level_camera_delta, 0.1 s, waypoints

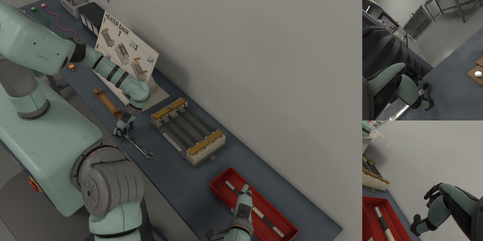R 182 867 413, 24 74 63, 27 -67 69, 28, tips 13 11 90, 13 67 92, 5 36 63. L -247 1002 761, -3 100 -4, 68 5 73, 19, tips 14 -18 91, 14 -61 92, 6 -37 63. Base. Camera 1011, -1 77 64, 100 1 0

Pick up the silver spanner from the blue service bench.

R500500500500500500499t500500501i500500500m500500500 L500513500500500500499t500500499i500500500m500500500 B500500500
